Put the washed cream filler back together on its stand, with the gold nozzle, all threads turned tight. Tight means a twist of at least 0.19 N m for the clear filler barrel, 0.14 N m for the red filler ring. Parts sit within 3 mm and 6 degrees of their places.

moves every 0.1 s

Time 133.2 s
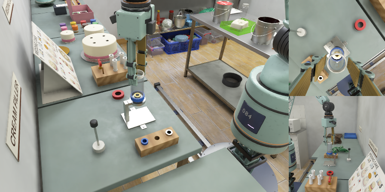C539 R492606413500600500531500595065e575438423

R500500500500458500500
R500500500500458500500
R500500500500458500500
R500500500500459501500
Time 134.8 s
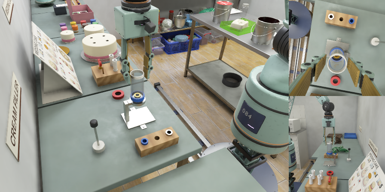C539 R492606413500600500413499450065e576438423

R500500500
hold
hold
hold
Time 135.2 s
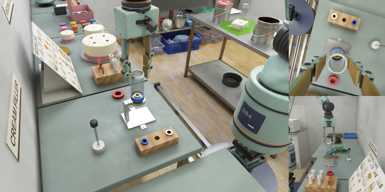C539 R492606413500600500416500446065e576437423

R500500500500501500478
R500500500
R500500500500500500500
hold
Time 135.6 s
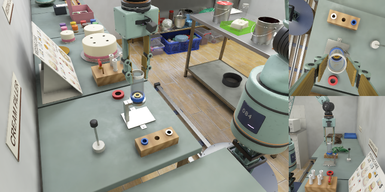C539 R492606413500600499415499447053e576437423

hold
hold
R500500500500503500500
R500500500500517500500
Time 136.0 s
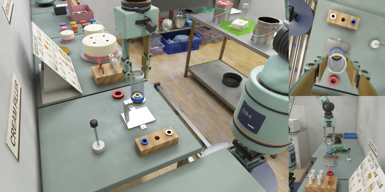C539 R492606413500600500413499450053e576438423

R500500500500532500500
R500500500500541500500
R500500500500542500500
R500500500500542500500
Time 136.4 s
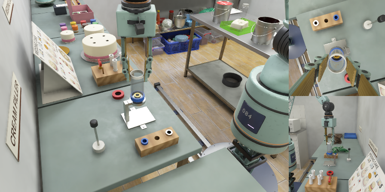C539 R492606413499600500400499506053e576438423

R501500501499542500500
R501500501499542500500
R501500500499542499500
R501500500500542499500
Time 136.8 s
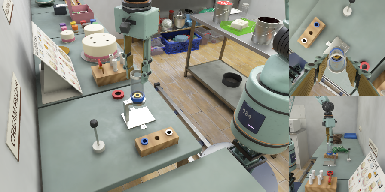C539 R492606413499600500422499563053e576437423

R501500500500542499500
R501500500499542499500
R501500500499542499500
R501500500499542499500
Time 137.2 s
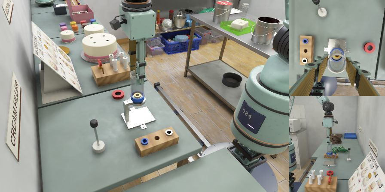C539 R492606413499600500472499596053e576437422

R501500500499542499500
R501500500499542499500
R501500500499541499500
R501500500498541499500
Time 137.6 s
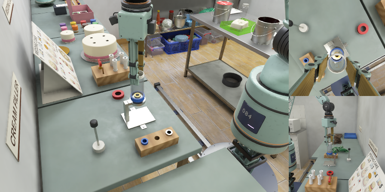C539 R492606413499600501532499595053e575438422

R501500500498542500500
R501500500498542500500
R501500500498542500500
R501500500498542500500
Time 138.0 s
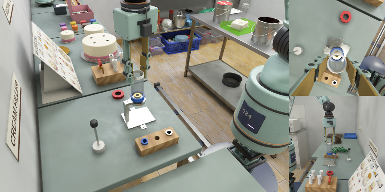C539 R492606413500600501581499559053e575438422

R501500500499542501500
R501500500499542501500
R501500500499542501500
R501500500499542501500
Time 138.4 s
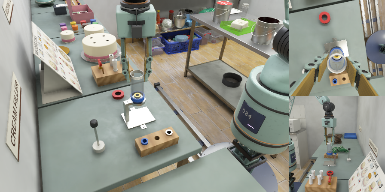C539 R492606413500600500600500501053e575438422

R501500500499542501500
R501500500499542501500
R501500500500542501500
R501500500500542500500
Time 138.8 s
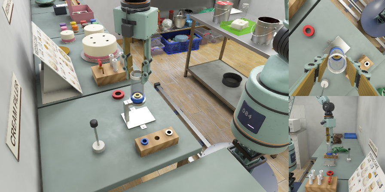C539 R492606413500600499583500444053e575438423

R500500500500542500500
R500500500500542500500
R500500500500542500512
R500500500500531500500
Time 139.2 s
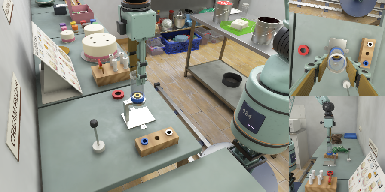C539 R492606413500600499536500407053e575438423

R500500500500515500500
hold
hold
R500500500500489500500
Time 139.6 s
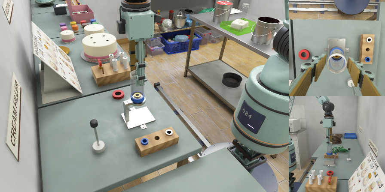C539 R492606413500600499531500405065e575438423

R500500500500472500500
R500500500500461500500
R500500500500458500500
R500500500500458500500
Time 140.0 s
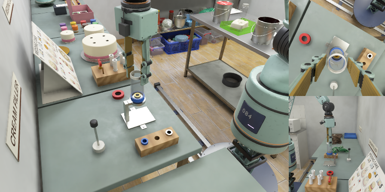C539 R492606413500600499576500435065e575438423

R500500500500458501500
R500500500500458501500
R500500500500458500500
R500500500500458500500
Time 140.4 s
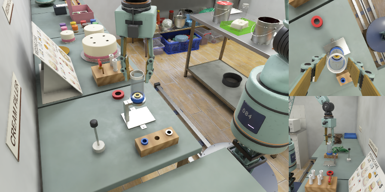C539 R492606413500600499600500491065e575438423

R500501500500458500500
R501500500500458500500
R499500500501458500500
R500500500501459501500
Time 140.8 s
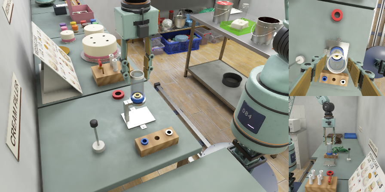C539 R492606413500600500587500550065e575438423

R500500500500459501500
R500500500500458500500
R500500500500458500500
R500500500500458500500
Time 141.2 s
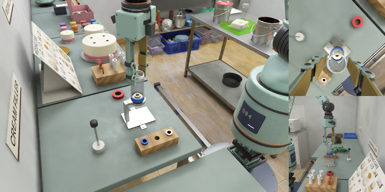C539 R492606413500600499542501591065e575438423

R500500500500458500500
R499500500500459500500
R500500500500459500500
R501500500501458500500
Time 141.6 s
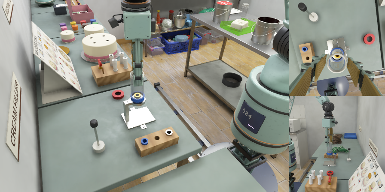C539 R492606413500600499483501599065e575438423

R500500500501458500500
R500500500500458500500
R500500500500458500500
R500500500500458501500
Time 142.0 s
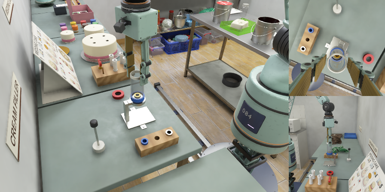C539 R492606413500600500429500570065e575438423

R500500500500458501500
R500500501500459500500
R500500500500459500500
R500500500500458500500
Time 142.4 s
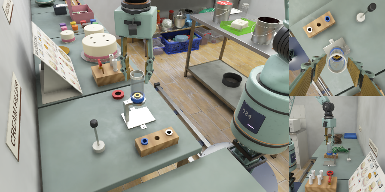C539 R492606413500600499401500517065e575438423

R500499500500458500500
R499500500500458500500
R500500500500458500500
R501500500500463501500
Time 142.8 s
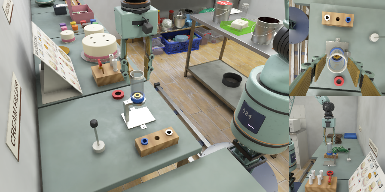C539 R492606413500600499410500457065e575438423

R500500500500479501500
R500500500
R500500500500500500500
R500500500500500500478
hold
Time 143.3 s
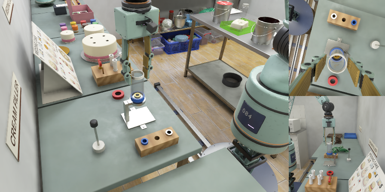C539 R492606413499600499415499447065e575438423

hold
hold
hold
hold
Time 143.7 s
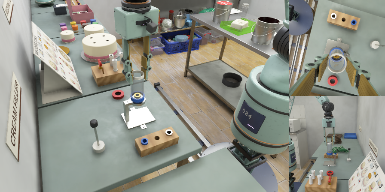C539 R492606413499600499415499447052e575438423

R500500500500505500500
R500500500500521500500
R500501500500535499500
R500501500500541499500
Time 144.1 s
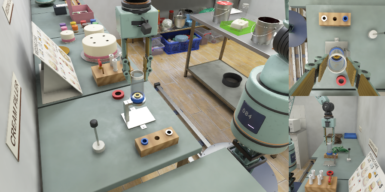C539 R492606413499600499402499479052e575438423

R500501500500542499500
R501501500500542499500
R501501500500542499500
R500501500500542499500
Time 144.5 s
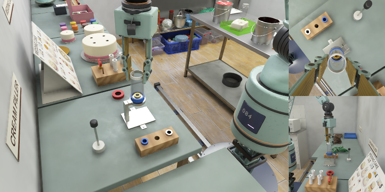C539 R492606413499600500408499539052e575438423

R500501500499542499500
R501501500499542499500
R501501500499542499500
R501501500499542499500
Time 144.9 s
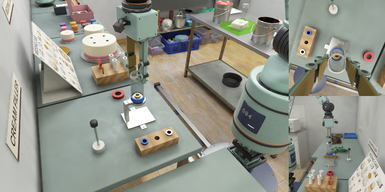C539 R492606413499600500447499585052e575438422

R501501500499542499500
R501501500499542499500
R501501500499542499500
R501501500498541499500
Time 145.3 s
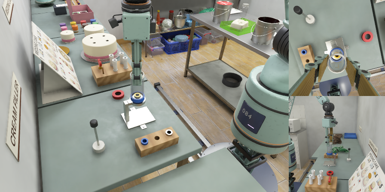C539 R492606413499600501506499600052e575438422

R501501500498541499500
R501501500498542500500
R501501500498542500500
R501501500498542500500
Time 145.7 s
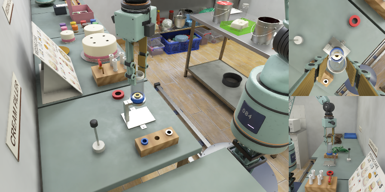C539 R492607413500600501562499579052e575438422

R501501500498542500500
R501501500498542500500
R501501500498542501500
R501501500498542501500
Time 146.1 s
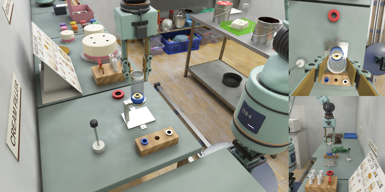C539 R492607413501600501596499528052e574438422

R501501500499542501500
R501501500499542501500
R501501500499542501500
R501501500499542501500
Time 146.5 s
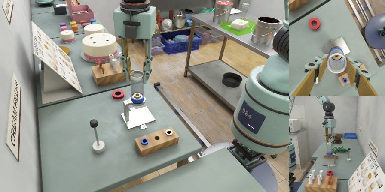C539 R492607413501600500595499468052e574438423

R501501500500542501500
R501501500500542501500
R501501500500542501500
R501501500500542501500
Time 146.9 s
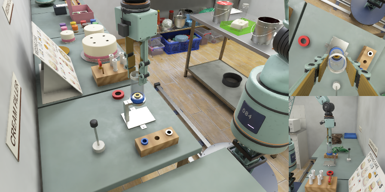C539 R492607413500600499559499420052e574438423

R501501500500541500500
R500501500500529500500
hold
hold
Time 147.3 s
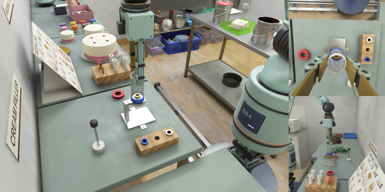C539 R492607413500600499530499404052e575438423

hold
R501500500501500500513
hold
hold
R500500500
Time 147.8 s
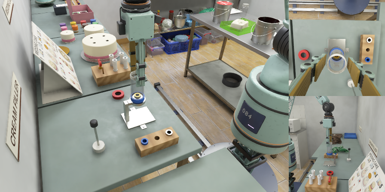C539 R492607413500600500529500404065e575438423

hold
hold
R500500500500493500500
R500500500500478500500
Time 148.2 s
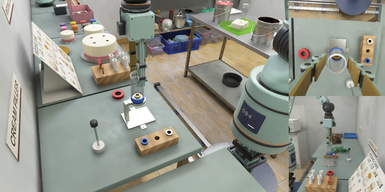C539 R492607413500600500537500407065e575438423

R500500500500464500500
R500500500500459500500
R500500500500458500500
R500500500500458500500
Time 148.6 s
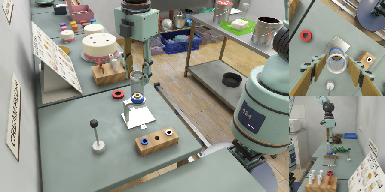C539 R492607413500600500582500443065e575438423

R500500500500458500500
R500500500500458500500
R500500500500458500500
R500500500500458500500
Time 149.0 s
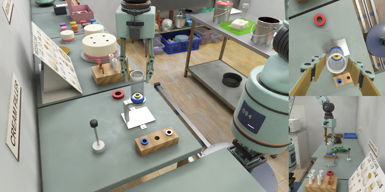C539 R492607413500600500600500501065e575438423

R500500500500458500500
R500500500500458500500
R500500500500459500500
R500500500500459500500
